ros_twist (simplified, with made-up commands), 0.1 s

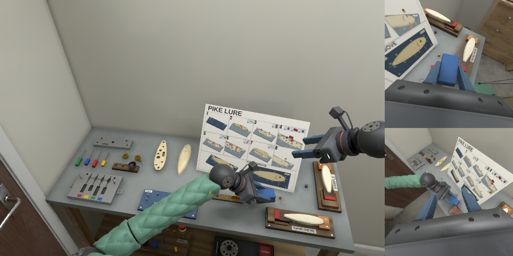R 588 61 1245, 38 66 -64, 87 -49 0, 60. L 618 131 951, 23 -76 -61, -96 -29 0, 40. Base. Camera -59 242 1879, 72 16 -68, 20 -98 -3

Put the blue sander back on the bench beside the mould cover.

right_twist: {linear: {x: 0.000, y: 0.000, z: 0.000}, angular: {x: 0.00, y: 0.00, z: 0.00}}
right_gripper: {position: 0.060}
left_twist: {linear: {x: 0.082, y: 0.227, z: -0.026}, angular: {x: 0.00, y: 0.01, z: 0.60}}
left_gripper: {position: 0.030}
cmd_vel: {linear: {x: 0.000, y: 0.000}, angular: {z: 0.00}}
